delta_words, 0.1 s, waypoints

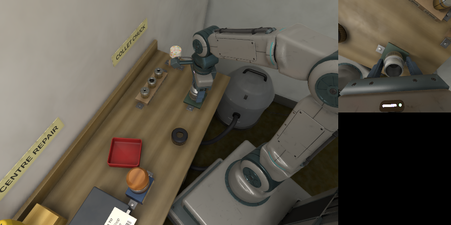R 119 651 497, -1 100 0, -13 0 99, 62. Camera 695, 3 85 53, 100 -3 0

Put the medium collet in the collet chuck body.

R up 5 near 1 tipaway 0
